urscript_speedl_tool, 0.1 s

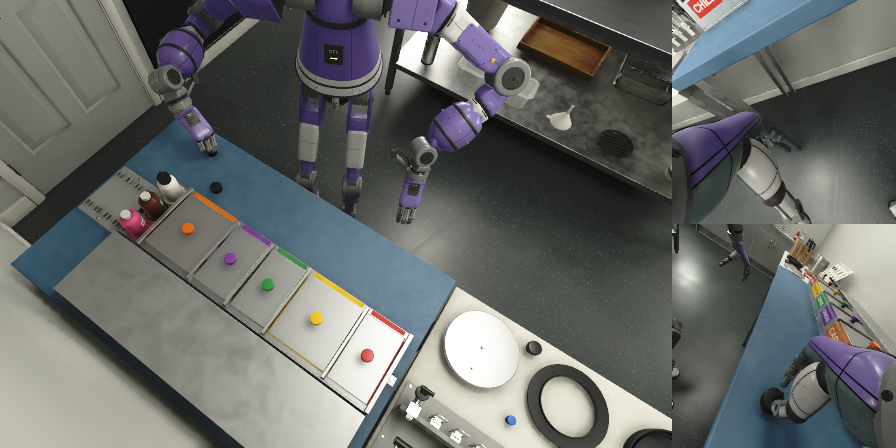R -361 1006 771, 0 100 0, 66 0 -76, 10, tips 15 30 124, 15 66 125, 7 44 74, -10 40 66. L 258 1144 655, 4 97 24, 16 -25 96, 96, tips 15 12 123, 21 -106 124, 4 -106 125, -13 -107 122. Base. Camera 1894, 3 89 45, 100 -3 0

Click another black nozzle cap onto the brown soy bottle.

speedl(in_tool([0.002, 0.001, 0.009, 0.00, 0.00, 0.00]), a=5) # right
rq_move(237) # right
set_thumb([0.000, 0.000, 0.000]) # right
set_index([0.000, 0.000, 0.000]) # right
set_middle([-0.009, 0.005, 0.008]) # right
set_ring([0.000, 0.004, 0.012]) # right
speedl(in_tool([0.000, 0.000, 0.000, 0.00, 0.00, 0.00]), a=5) # left
rq_move(0) # left
set_thumb([0.000, 0.000, 0.000]) # left
set_index([0.000, 0.000, 0.000]) # left
set_middle([0.000, 0.000, 0.000]) # left
set_ring([0.000, 0.000, 0.000]) # left
set_base([0.000, 0.000, 0.00])
